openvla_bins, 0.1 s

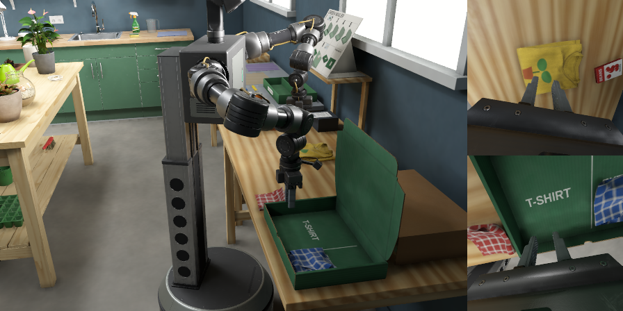R 185 150 1443, 3 92 40, 15 39 -91, 31. L 303 -148 1994, 11 90 42, 97 -2 -22, 28. Base. Camera 1658, -2 -91 -41

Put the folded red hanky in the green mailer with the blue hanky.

125 123 138 129 128 128 80 128 128 128 128 128 128 65 128 128 128
